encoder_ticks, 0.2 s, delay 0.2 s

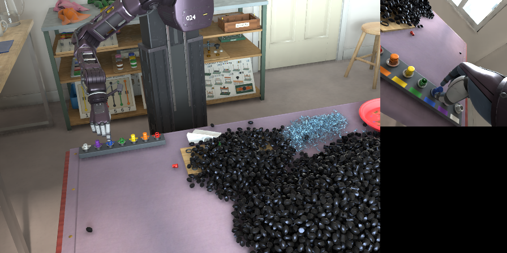R joints -52 37 37 116 43 -43 16, 244 -448 56, 4 2 -100, 93 -36 3, 9, tips 13 24 105, 13 54 105, 6 37 62, -8 34 55, -18 33 50. Torso joints 663. Base. Camera 1402 -781 733, -76 42 -49, 52 85 -7
1451,2468,2469,3367,2538,1560,2225,9,13,24,105,13,54,105,6,37,62,-8,34,55,-18,33,50,663,0,0,2048

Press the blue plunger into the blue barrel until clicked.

1446,2471,2479,3377,2543,1551,2229,10,13,24,105,12,54,105,5,37,62,-8,34,56,-18,33,49,663,0,0,2048
